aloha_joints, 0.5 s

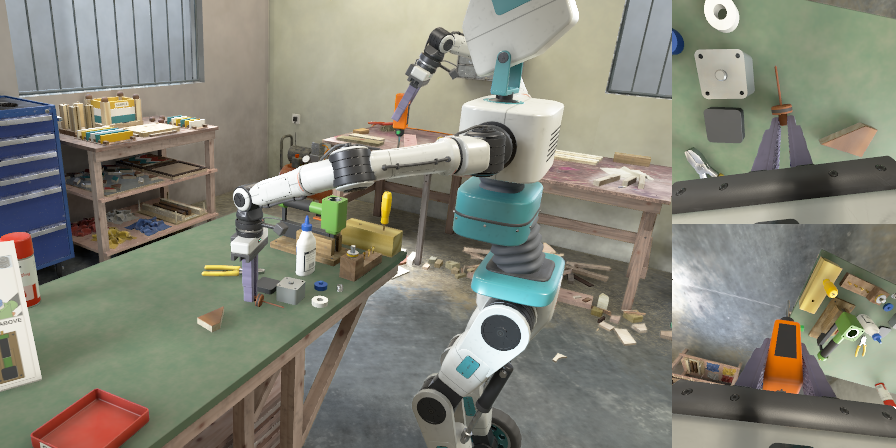R joints 142 52 -106 118 110 -84 55, 427 -195 1166, 42 7 -91, -17 99 0, 42. L joints 85 52 -112 63 -80 66 -155, 527 449 778, -1 0 -100, -26 96 0, 12. Torso joints 357. Base. Camera -213 1430 1429, 43 -83 -35, -88 -48 5
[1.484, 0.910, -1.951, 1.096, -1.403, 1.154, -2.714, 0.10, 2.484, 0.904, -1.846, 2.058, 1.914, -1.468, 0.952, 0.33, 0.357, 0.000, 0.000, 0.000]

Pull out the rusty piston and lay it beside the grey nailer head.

[1.470, 0.906, -1.952, 1.092, -1.408, 1.131, -2.711, 0.33, 2.487, 0.905, -1.844, 2.057, 1.917, -1.472, 0.951, 0.25, 0.357, 0.000, 0.000, 0.000]
